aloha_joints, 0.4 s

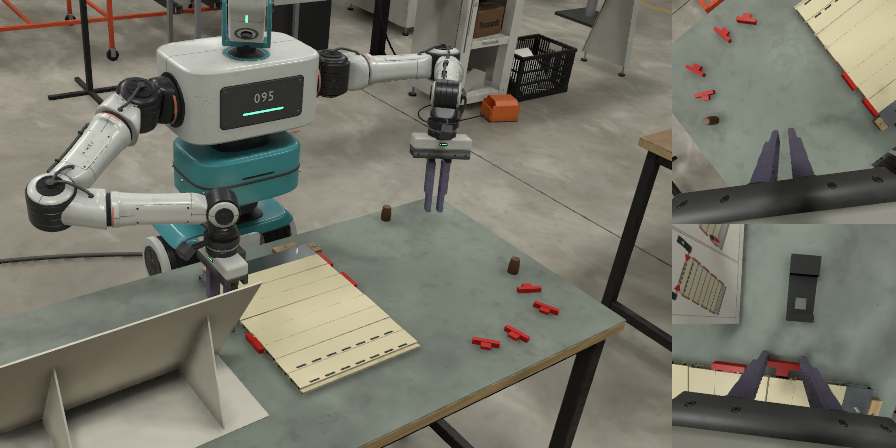R joints 66 54 -82 124 -108 88 -21, 358 -210 15, 0 0 -100, -100 2 0, 55. L joints 90 83 -83 127 92 -86 15, 373 328 147, 15 -9 -99, -50 -87 0, 16. Torso joints 392. Base. Camera 1495 -824 1006, -68 53 -50, 57 81 8
[1.569, 1.441, -1.440, 2.221, 1.604, -1.507, 0.260, 0.13, 1.154, 0.950, -1.430, 2.156, -1.881, 1.537, -0.361, 0.43, 0.392, 0.000, 0.000, 0.000]

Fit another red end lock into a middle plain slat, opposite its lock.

[1.569, 1.441, -1.440, 2.220, 1.605, -1.508, 0.260, 0.13, 1.155, 0.920, -1.432, 2.154, -1.887, 1.547, -0.334, 0.39, 0.392, 0.000, 0.000, 0.000]
